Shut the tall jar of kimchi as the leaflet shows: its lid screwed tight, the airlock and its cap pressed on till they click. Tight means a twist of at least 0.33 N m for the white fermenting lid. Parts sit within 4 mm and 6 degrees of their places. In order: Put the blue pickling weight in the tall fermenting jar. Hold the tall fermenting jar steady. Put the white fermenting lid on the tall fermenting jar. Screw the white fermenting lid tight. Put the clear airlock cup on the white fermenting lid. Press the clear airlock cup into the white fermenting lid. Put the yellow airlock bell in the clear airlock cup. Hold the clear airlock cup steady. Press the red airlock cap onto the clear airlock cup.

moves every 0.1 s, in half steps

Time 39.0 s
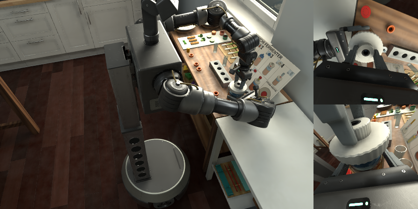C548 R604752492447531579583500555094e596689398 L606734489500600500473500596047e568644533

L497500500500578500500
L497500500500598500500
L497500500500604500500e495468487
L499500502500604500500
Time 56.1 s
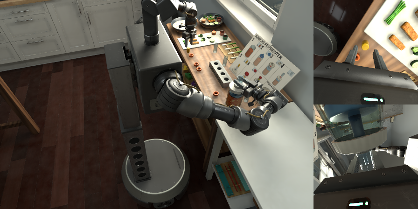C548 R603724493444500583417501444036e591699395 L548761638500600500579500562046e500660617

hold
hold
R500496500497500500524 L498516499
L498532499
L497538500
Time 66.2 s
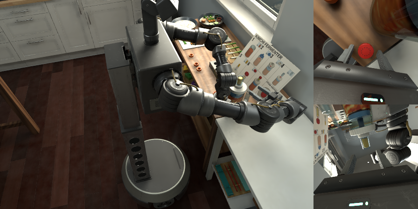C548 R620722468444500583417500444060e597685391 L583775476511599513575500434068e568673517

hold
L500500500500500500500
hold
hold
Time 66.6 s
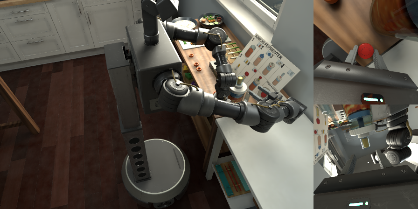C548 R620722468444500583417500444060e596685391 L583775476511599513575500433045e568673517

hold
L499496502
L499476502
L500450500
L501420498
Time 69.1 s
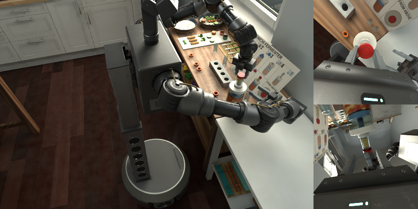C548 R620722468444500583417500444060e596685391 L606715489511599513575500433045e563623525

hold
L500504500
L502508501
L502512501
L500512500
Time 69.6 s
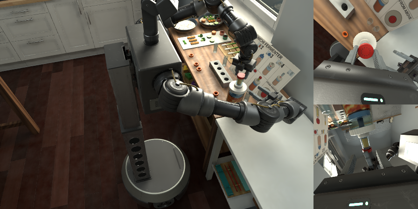C548 R620722468444500583417500444060e597685391 L606716489511599513575500434045e563624525

L500512500
L499512502
hold
hold
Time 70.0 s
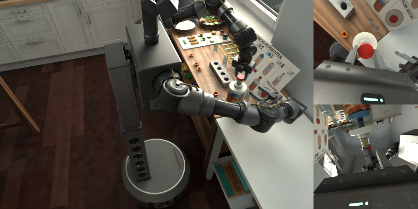C548 R620722468444500583417500444060e597685391 L606719489511599513575500433045e564625525

hold
L500500500
L500504500
L500508500
L500512500
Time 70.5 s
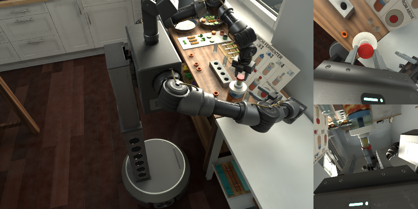C548 R620722468444500583417500444060e597685391 L606719489511599513575500434045e564626525

L500516500
L500520500
L500524500
L500528500
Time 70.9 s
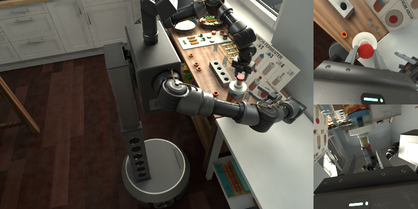C548 R619722468444501583417500444060e596685391 L606719489512598513575500434045e564626525

L500532500
L500536500
L503502500
hold
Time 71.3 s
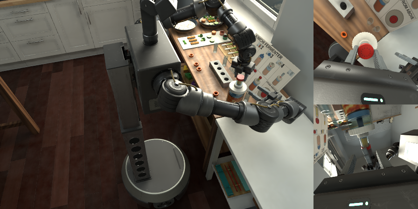C548 R619722468444501583417500444060e596685391 L606720489512598513575500434045e564626525

hold
L497498500
hold
L499498502500500500500
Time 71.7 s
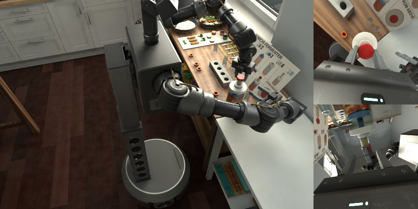C548 R619722468444500583417500444060e597685391 L606720489512598513575500434045e564626525

L500498500
hold
hold
hold
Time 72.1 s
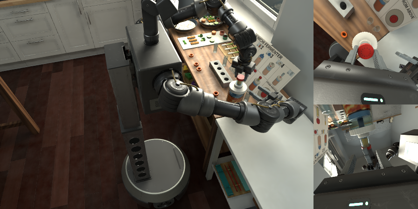C548 R620722468444500583417500444060e597685391 L606720489512598513575500434045e564626525

L499498502499500502518
hold
hold
L498498499502500501500
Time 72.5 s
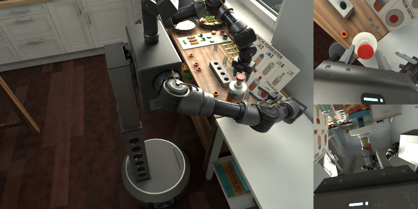C548 R620722468444500583417500444060e597685391 L606720489511599512575500434063e564626526

hold
hold
L500492500
L499472502
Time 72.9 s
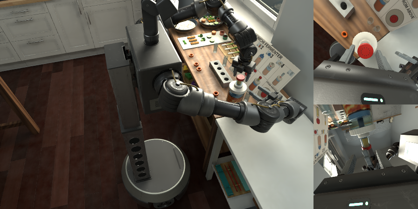C548 R620722468444500583417500444060e597685391 L606719489511599513575500434063e564626525

L490452503
L469440510
L442444516
L424458524e474450548
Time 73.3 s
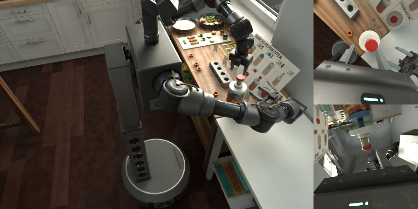C548 R620722468444500583417500444060e597685391 L598707491512598513575500434063e561617529

R499500502 L421474525e471448541
L437486519e476460530
L457492512
hold
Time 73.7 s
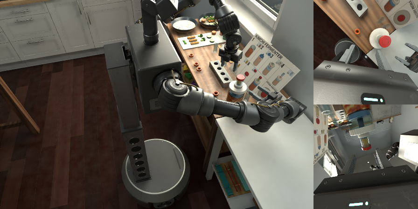C548 R619722468444500583417500444060e596685391 L587705495512598513575500434063e556610536

hold
L500500500
hold
hold
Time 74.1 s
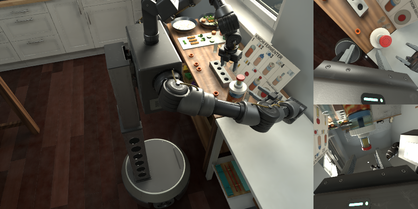C548 R620722468444500583417500444060e596685391 L587705495511599513575500434063e556609536

hold
hold
hold
hold
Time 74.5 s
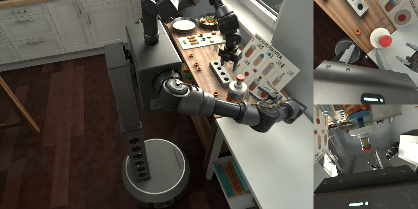C548 R620722468444500583417500444060e596685391 L587705495511599513575500434063e556609536

hold
hold
hold
hold
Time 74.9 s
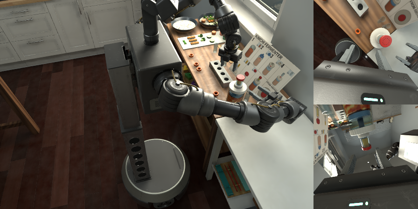C548 R620722468444500583417500444060e596685391 L587705495511599513575500434063e556609536

done
